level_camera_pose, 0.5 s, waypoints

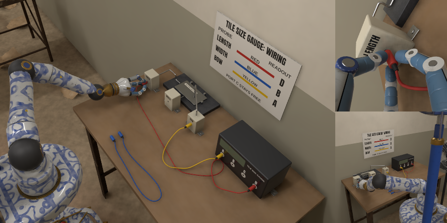R -107 1122 1220, 78 30 55, -25 96 -17, 14, tips 0 -14 147, 13 8 147, -13 8 146. Base. Camera 1166, 1 73 68, 100 -1 0
R473780555578530555475596483014t500500500i500500500m500500500 B500500500

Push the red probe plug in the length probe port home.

R473780555578530555475595483000t500517492i480488487m519489489 B500499500
